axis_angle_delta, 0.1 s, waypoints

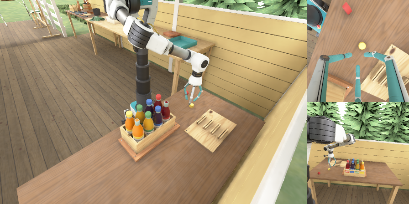R 533 64 80, 0 -1 -100, 99 13 0, 45, tips 0 -29 199, 25 15 200, -25 15 199. Base. Camera 1005 -591 721, -62 44 -66, 57 82 2

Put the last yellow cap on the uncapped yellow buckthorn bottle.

position: -0.6 3.7 -4.0; rotation: 0.51 -0.85 0.08 0.4; gripper: 4.5; thumb: 0.0 0.1 0.0; index: 0.0 0.0 0.0; middle: 0.1 -0.1 0.0
base: 0.0 0.0 0.0
